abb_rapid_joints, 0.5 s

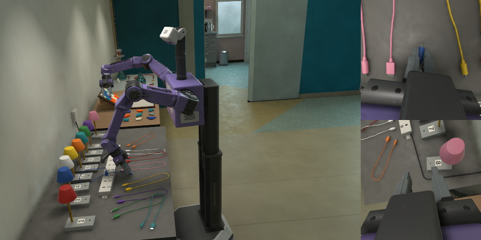R joints 138 55 13 61 22 -105 -70, 527 -469 1116, 6 64 -77, 99 -16 -5, 40. L joints 116 2 10 92 1 -59 -155, 421 206 852, -41 5 -91, 13 99 0, 10. Torso joints 814. Base. Camera 385 1820 1757, -16 -92 -36, -98 19 -4
T_ROB_R: MoveAbsJ [138.2,55.2,12.8,60.6,21.9,-105.0,-70.2], vmax, fine, tool0;
T_ROB_R: g_MoveTo 39.7;
T_ROB_L: MoveAbsJ [115.8,2.2,10.0,91.8,1.4,-58.8,-155.3], vmax, fine, tool0;
T_ROB_L: g_MoveTo 10.5;
Set_torso [814.5];
Set_base [0.0,0.0,0.0];

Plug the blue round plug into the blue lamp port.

T_ROB_R: MoveAbsJ [138.0,55.1,12.9,60.5,21.9,-104.9,-70.3], vmax, fine, tool0;
T_ROB_L: MoveAbsJ [125.3,3.2,10.8,95.9,4.5,-67.0,-155.8], vmax, fine, tool0;
T_ROB_L: g_MoveTo 0.2;
Set_base [0.2,0.0,0.0];
